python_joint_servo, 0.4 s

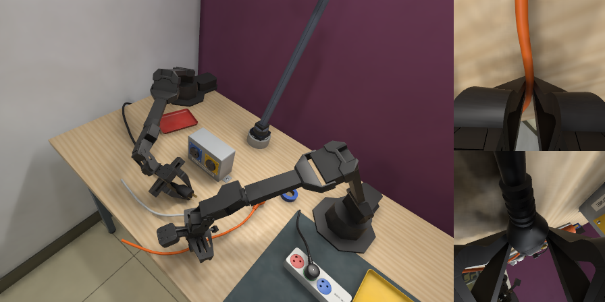R joints 41 62 39 51 76 -64, 423 44 25, -41 65 -64, -91 -20 37, 38. L joints 29 35 79 -1 57 9, 522 213 15, 15 -6 -99, 35 94 -1, 4. Camera 729 463 778, -53 -46 -72, -74 67 12
right.servo_j([0.709, 1.084, 0.686, 0.892, 1.329, -1.123])
right.gripper.move(0.038)
left.servo_j([0.514, 0.616, 1.374, -0.020, 0.992, 0.165])
left.gripper.move(0.004)

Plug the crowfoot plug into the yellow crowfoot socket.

right.servo_j([0.709, 1.090, 0.685, 0.900, 1.323, -1.130])
right.gripper.move(0.060)
left.gripper.move(0.044)
